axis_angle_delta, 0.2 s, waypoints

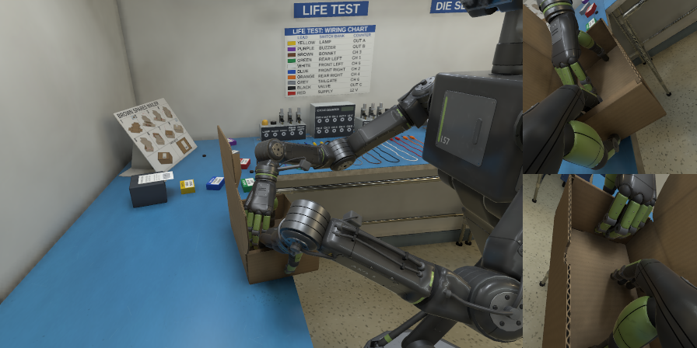R 552 -31 916, 2 2 -100, 32 95 2, 96, tips 16 -8 123, 21 106 124, 4 107 125, -13 107 122, -27 103 103. L 521 124 926, 3 -10 -99, -23 97 -10, 12, tips 16 -41 120, 21 -67 124, 4 -69 123, -13 -68 120, -27 -76 109. Base. Camera 589 655 1365, -4 -93 -38, -100 6 -4

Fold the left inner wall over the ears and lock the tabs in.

right position: -0.3 -0.1 -1.2; rotation: -0.79 0.61 0.04 2.6; gripper: 9.6; thumb: 0.0 0.1 0.0; index: 0.0 0.1 0.0; middle: 0.0 0.2 0.1; ring: 0.0 0.0 0.0; little: 0.0 0.1 -0.1
left position: 0.1 -0.2 -0.2; rotation: -1.00 -0.08 0.00 2.6; gripper: 0.0; thumb: 0.2 -2.2 -1.0; index: 0.0 1.7 -0.5; middle: 0.0 0.5 -0.1; ring: 0.0 0.3 -0.1; little: 0.0 0.2 0.0
base: 0.0 0.0 0.0
